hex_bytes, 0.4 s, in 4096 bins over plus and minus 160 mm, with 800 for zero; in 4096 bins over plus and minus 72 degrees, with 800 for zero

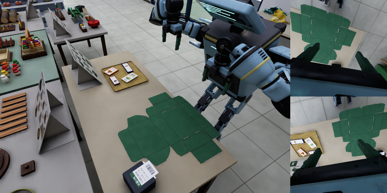R 143 448 937, 0 100 0, 53 0 -85, 110. L 321 510 632, 0 100 0, 53 0 -85, 110. Base. Camera 888, 0 68 74, 100 1 0

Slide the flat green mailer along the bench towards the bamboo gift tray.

8008008008008008000008008008008008008000008475E9849
